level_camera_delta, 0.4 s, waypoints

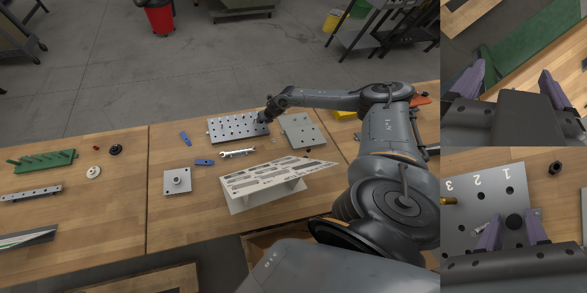R 256 731 557, -7 93 35, 98 0 20, 39. L -458 658 -261, -34 94 6, -81 -32 50, 94. Base. Head -41 63. Camera 778, 0 89 45, 100 0 0

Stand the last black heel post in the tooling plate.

R520444488499492500500 L500500500 B500500500 E501500
